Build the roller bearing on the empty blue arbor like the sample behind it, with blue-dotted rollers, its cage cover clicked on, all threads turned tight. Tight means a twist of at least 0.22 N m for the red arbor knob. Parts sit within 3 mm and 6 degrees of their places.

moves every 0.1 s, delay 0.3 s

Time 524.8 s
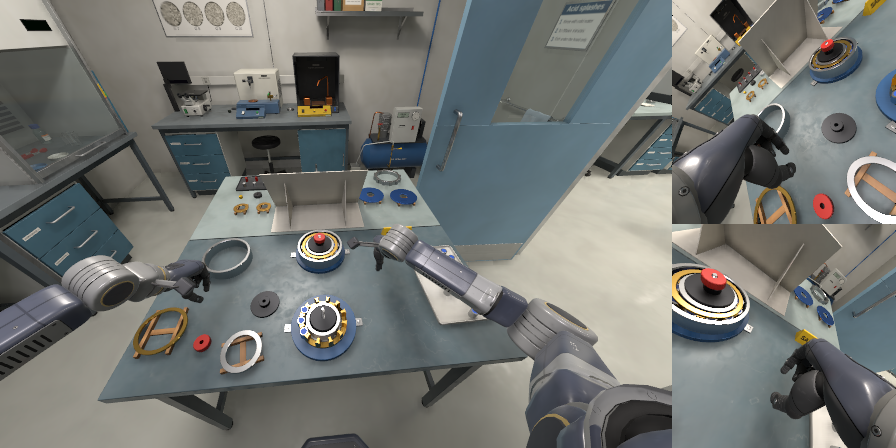C540 R537644370500600500508500600018t515524624i515571625m506544574r490540566l479539560e596601292 L415627330500600500491500400005t515468625i516438625m506456574r490460566l478461560e373571235

R546504524501499500500e506493499
R545505524e503493502
R543508523e500494505
R538511521
R524515513
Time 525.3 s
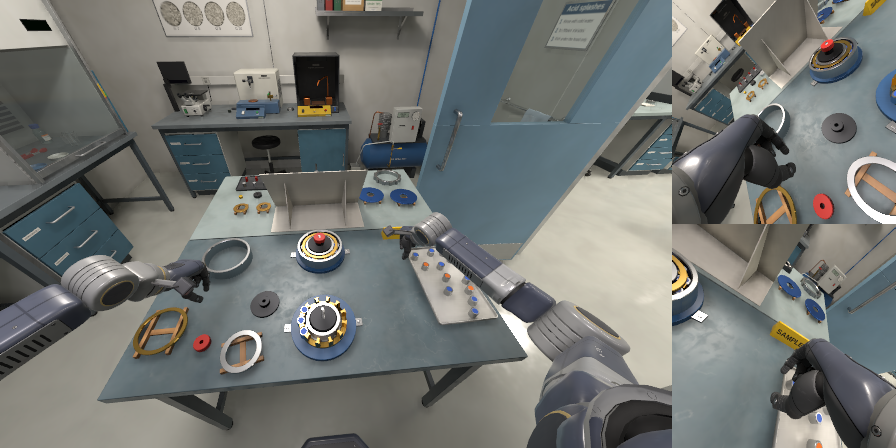C540 R562647384500600500506500600018t515524624i515571625m506544574r490540566l479539560e601598289 L415627330500600500491500400005t515468625i516438625m506456574r490460566l478461560e373571235

R510518505
R503512500
hold
hold
hold
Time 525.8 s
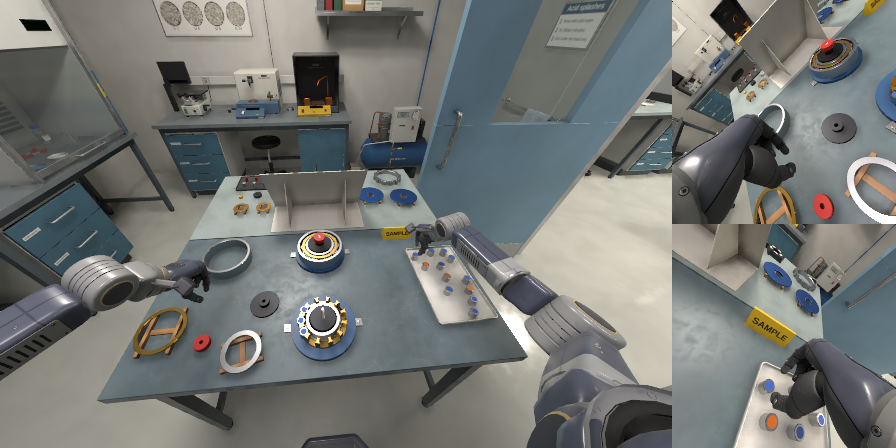C541 R578654393500600500506500600018t515524624i515571625m506544574r490540566l479539560e600597291 L415627329500600500491500400005t515468625i516438625m506456574r490460566l478461560e373571235

hold
hold
R499500499
R498500499
hold
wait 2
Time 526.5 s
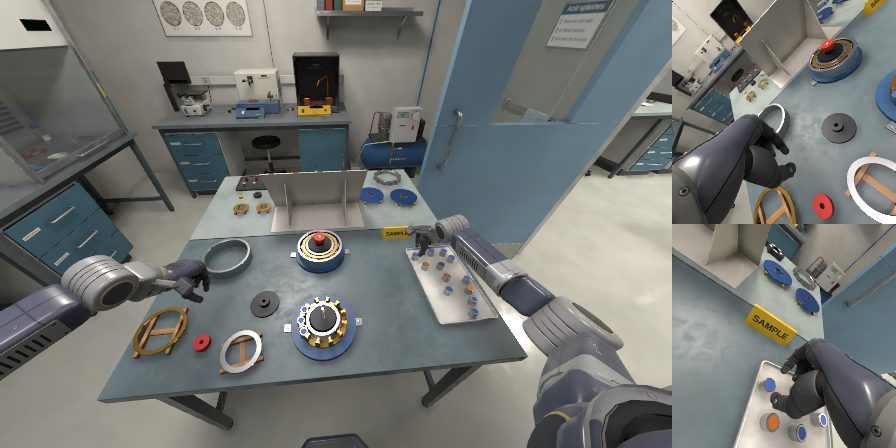C540 R578655393500600500506500600018t515524624i515571625m506544574r490540566l479539560e599598291 L415627329500600500491500400005t515468625i516438625m506456574r490460566l478461560e373571235

R499506498
R497513498499499500500t501504500i500497500
R498516498i500496500
R499513499t500504500i500496500
R500508498t500504500i500496500
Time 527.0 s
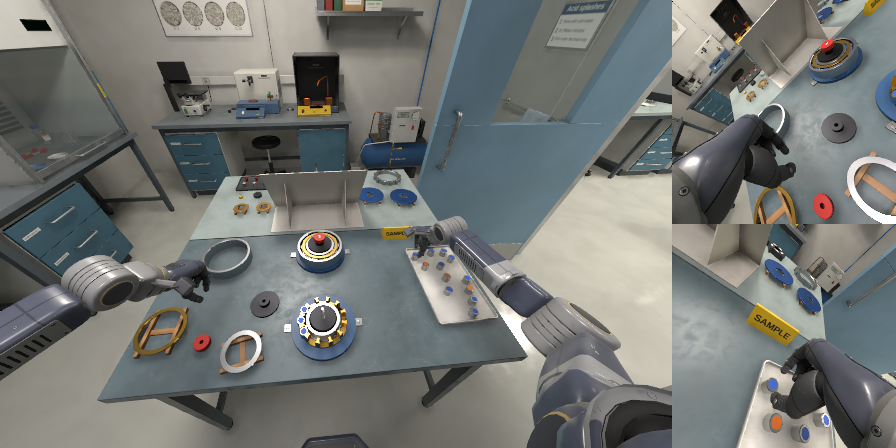C540 R577659393500600500505500600018t515524624i515570625m506544574r490540566l479539560e598599292 L415627330500600500491500400005t515468625i516438625m506456574r490460566l478461560e373571235

Ri500496500
R501499499t500503500i500495500
Rt499500500i500499500
Rt500505498i500494498m500500499r500500499l500500499
R500497499t501511497i501490497m500500497r500500497l500500497
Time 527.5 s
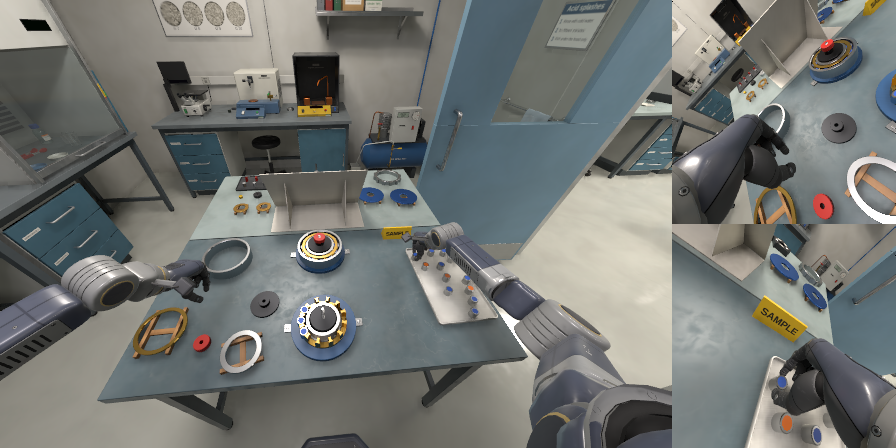C540 R577663393500600499505501600011t515529624i515565626m506544574r490540566l479539560e597600292 L415627329500600500491500400005t515468625i516438625m506456574r490460566l478461560e373571235

R499488498t502514496i502487496l501500497
R495477495m500500497r500500497e508491499
R484473485t501514496i502487496m500500497r500500497l501501497
R472476474500499500500m500500497
R465482468500498500500m500500497r500500497
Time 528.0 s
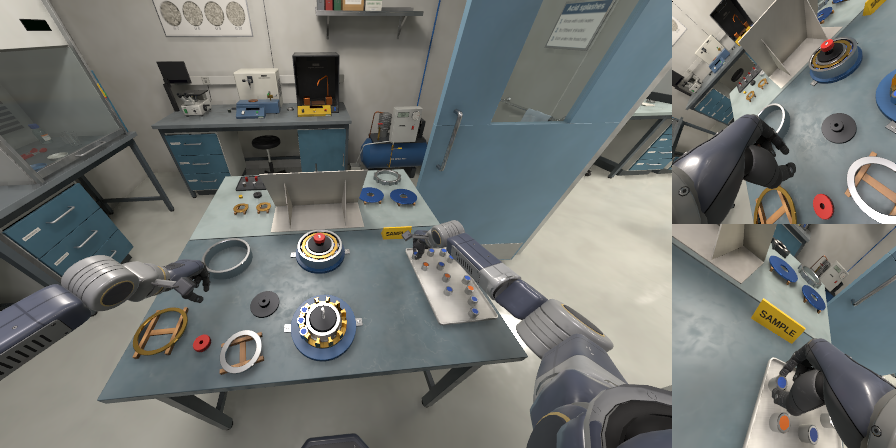C541 R576658392500600500505500600009t515530624i516564625m506544571r490540563l479539557e599599291 L415627329500600500491500400005t515468625i516438625m506456574r490460566l478461560e373571235

R461487466m500500497r500501497l500500498e504506490
R459489465500499500500e501505493
R460490465500498500500m500500497r500501497l500500498e499506495
R460490464499498500500e496507498
R460490464499498500500m500500497r500501498l500501498e494507501
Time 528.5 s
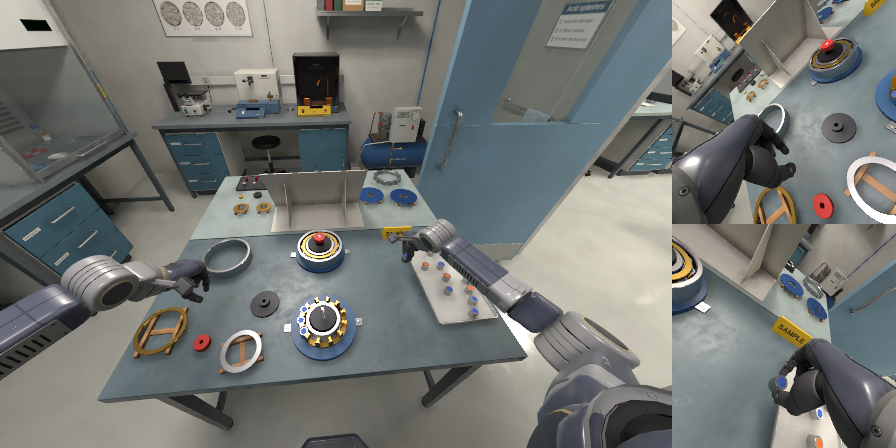C540 R559649378500600500503500600009t515530624i515564625m506544567r490540559l479540554e603600286 L415627330500600500491500400005t515468625i516438625m506456574r490460566l478461560e373571235

R460489465e492505505
R460490465499498500500e490505507
R460490465m500501499r499502499l500501499e487505510
R460490465500498500500e484504513
R460490465500498500500e481504515
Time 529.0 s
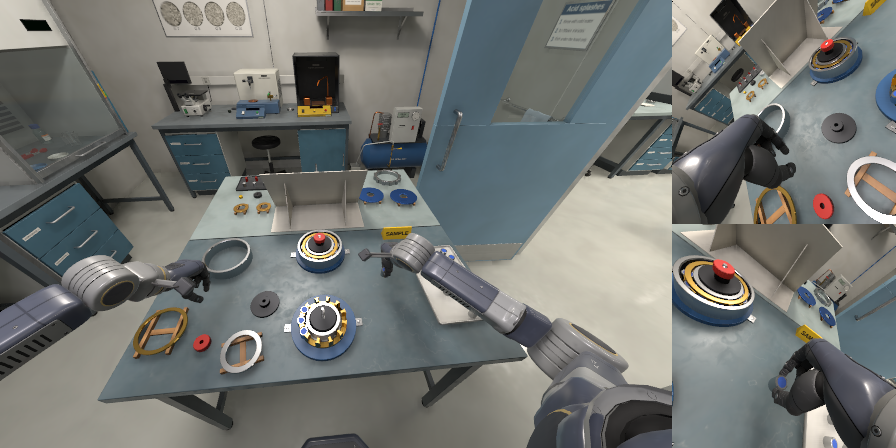C540 R537644359500600500500500600009t515530624i515564625m506544564r490541556l478541551e601604285 L415627330500600500491500400005t515468625i516438625m506456574r490460566l478461560e373571235

R461490465e477503517
R461490465499498500500e473503519
R460489465e469503520
R460489465500498500500e465502520
R460490465500498500500e461501519
